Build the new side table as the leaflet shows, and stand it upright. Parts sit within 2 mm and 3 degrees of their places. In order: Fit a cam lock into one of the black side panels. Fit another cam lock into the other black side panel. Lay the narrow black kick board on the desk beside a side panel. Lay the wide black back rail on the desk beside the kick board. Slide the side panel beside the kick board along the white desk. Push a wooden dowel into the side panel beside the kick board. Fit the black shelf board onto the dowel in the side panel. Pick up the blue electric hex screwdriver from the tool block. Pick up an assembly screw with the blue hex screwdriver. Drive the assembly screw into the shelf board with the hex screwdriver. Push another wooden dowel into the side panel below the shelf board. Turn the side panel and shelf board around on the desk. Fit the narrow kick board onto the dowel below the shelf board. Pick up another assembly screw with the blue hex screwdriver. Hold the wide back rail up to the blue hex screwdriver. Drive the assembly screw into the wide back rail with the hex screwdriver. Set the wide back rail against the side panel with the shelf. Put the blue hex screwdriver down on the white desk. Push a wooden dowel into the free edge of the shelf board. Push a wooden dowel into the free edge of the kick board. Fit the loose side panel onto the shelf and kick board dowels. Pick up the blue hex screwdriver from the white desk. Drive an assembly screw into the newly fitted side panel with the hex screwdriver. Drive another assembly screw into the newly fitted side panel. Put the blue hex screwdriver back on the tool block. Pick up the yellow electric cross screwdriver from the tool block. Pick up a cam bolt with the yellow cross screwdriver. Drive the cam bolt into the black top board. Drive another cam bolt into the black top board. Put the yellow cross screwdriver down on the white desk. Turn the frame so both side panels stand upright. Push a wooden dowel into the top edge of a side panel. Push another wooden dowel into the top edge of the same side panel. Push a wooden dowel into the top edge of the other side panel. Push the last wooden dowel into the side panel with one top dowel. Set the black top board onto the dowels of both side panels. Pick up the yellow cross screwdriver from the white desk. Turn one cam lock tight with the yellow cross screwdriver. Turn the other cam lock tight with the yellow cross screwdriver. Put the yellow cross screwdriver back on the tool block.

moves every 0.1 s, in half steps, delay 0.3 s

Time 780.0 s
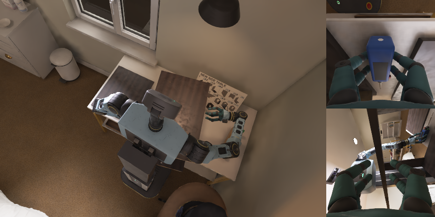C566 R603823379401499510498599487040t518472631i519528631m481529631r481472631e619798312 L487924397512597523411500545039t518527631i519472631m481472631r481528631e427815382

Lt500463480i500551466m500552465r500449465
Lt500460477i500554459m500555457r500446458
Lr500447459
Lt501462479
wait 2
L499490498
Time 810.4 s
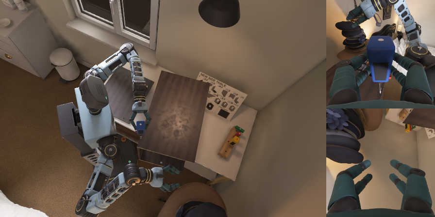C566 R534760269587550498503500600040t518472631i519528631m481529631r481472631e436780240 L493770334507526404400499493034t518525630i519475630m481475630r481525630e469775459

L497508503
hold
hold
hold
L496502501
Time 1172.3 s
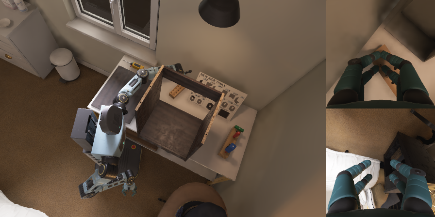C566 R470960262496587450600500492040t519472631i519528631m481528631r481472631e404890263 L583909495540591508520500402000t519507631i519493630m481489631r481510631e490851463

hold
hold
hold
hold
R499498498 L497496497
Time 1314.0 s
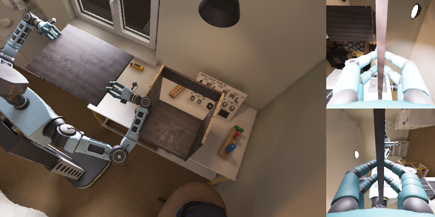C566 R449763389408500540499600499007t519488630i519512630m481512631r481488631e465780300 L365763471583501444501400500007t518512630i519489631m481488631r481512631e278791443

B515461500
B519452500
B519449500
B517454499
B513466500
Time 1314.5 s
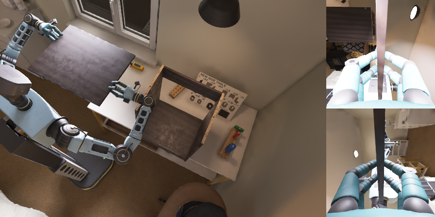C566 R455762388408501539500600499007t519488630i519512630m481512631r481488631e476780298 L369763470584500445500400500007t518512630i519489631m481488631r481512631e287791439

B507482500
hold
B500500500
B500500500
B501497500
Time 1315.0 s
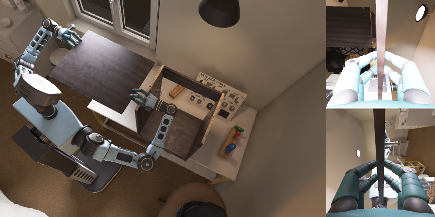C566 R482763379408499539499600500007t519488630i519512630m481512631r481488631e496780291 L396762461584501445502400500007t518512630i519489631m481488631r481512631e307791432

R519502489 Lt501467479i500548447m500548446 B502495500
B503494500
B502494500
Rt499534479m500452445 B502493500
B503493500
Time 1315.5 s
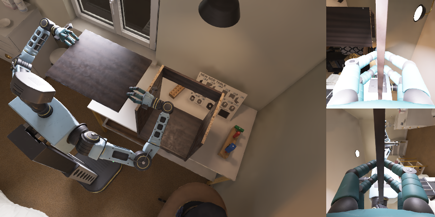C566 R478762381408500539500600499007t519488630i519512630m481512631r481488631e497780291 L393763462584500445500400500007t519512630i519489631m481488631r481512631e308791433

B503492500
B503491500
B504490500
B504490500
B504490500
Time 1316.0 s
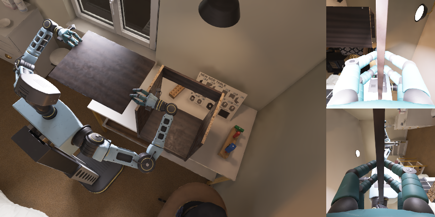C566 R482762379408500539500600499007t518488631i519512630m481512631r481488631e500780290 L397763461584500445500400500007t519512630i519489631m481488631r481512631e312791431

B504490500
B504489500
B504489500
B504489500
B504490500
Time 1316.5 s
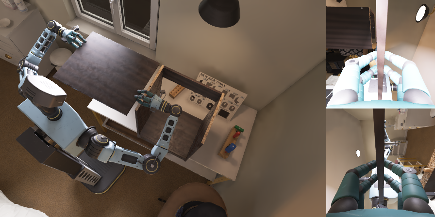C566 R489763377408500539499600499007t518488631i519512630m481512631r481488631e506780288 L403763459584501445501400500007t519512630i519489631m481488631r481512631e317791430

B504490500
B504490500
B504491500
B503491500
B503492500
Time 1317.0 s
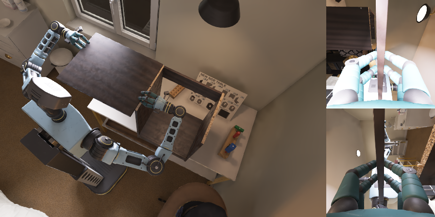C566 R494763376408500539499600499007t518488631i519512630m481512631r481488631e511780286 L408763457584501445501400500007t519512630i519489631m481488631r481512631e322791428

B503492500
B503494500
B502494500
B501495500
B501496500
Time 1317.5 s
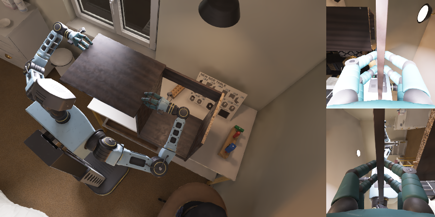C566 R498762374408500539499600499007t518488631i519512630m481512631r481488631e516780285 L413763456584500445500400500007t519512630i519489631m481488631r481512631e327791426

B501498500
B501498500
hold
hold
hold
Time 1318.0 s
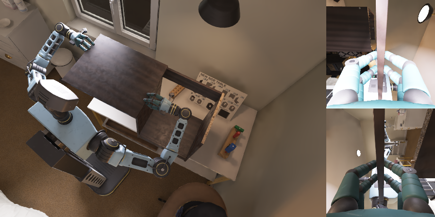C566 R501762373408500539499600499007t518488631i519512630m481512631r481488631e518780284 L415763455584501445501400500007t519512630i519489631m481488631r481512631e329791426

hold
B501499500
B501498500
hold
B501498500
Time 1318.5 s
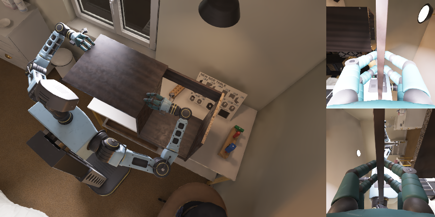C566 R501763374408500539499600499007t518488631i519512630m481512631r481488631e518780284 L415763455584500445501400500007t519512630i519489631m481488631r481512631e330791426

B501497500
Rt501534478m500452444r500549451 B501496500
B501497500
B501497500
B501496500
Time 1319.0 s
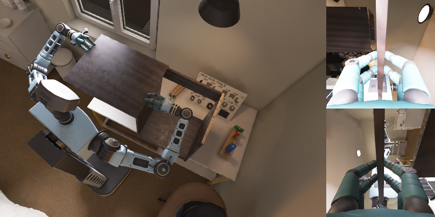C566 R502763373408500539499600499007t518488631i519512630m481512631r481488631e519780284 L417763455584500445500400500007t519512630i519489631m481488631r481512631e331791425

B502496500
B502496500
Lt499467480i500548446m500548445r500451450 B502496500
B502495500
B502495500
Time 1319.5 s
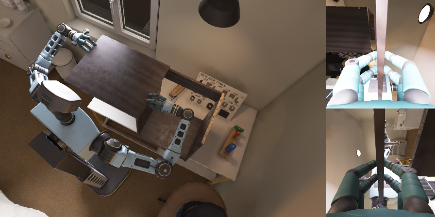C566 R504762373408500539499600499007t519488631i519512630m481512631r481488631e521780283 L418763454584500445501400500007t519512630i519489631m481489631r481512631e333791425

B502495500
B502495500
B502494500
B502494500
B502495500
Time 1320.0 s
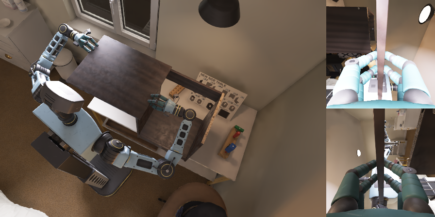C566 R507762372408500539499600500007t519488631i519511630m481512631r481488631e524780282 L421763453584500445501400500007t518512631i519489631m481489631r481512631e335791424

B502495500
B502495500
B502494500
B502495500
B502495500
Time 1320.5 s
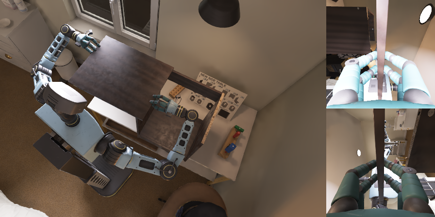C566 R509763371408500539499600499007t519488631i519511630m481512631r481488631e526780282 L424763453584500445501400500007t518512631i519489631m481489631r481512631e338791423

B502495500
B502494500
B502495500
B502495500
B501496500
